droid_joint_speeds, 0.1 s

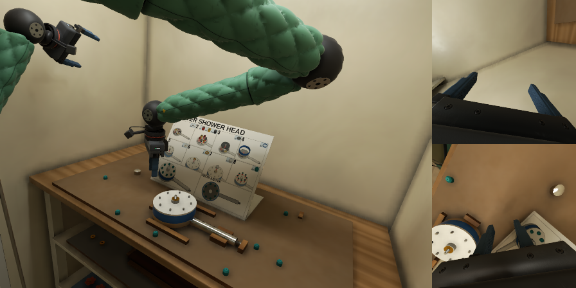R joints 70 65 -106 123 -118 67 -47, 538 -326 99, 0 0 -100, 92 38 0, 42. L joints 13 -5 -29 136 -11 -73 65, 666 -44 473, 93 -30 -22, 0 58 -82, 110. Torso joints 924. Base. Camera -244 -488 486, 95 -6 -32, -2 -99 12

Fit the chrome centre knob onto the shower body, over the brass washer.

[0.01, -0.49, 0.15, -0.42, 0.18, 0.09, 0.02, 0.62, 0.00, 0.00, 0.00, 0.00, 0.00, 0.00, 0.00, 0.00, 0.000, 0.000, 0.000, 0.00]
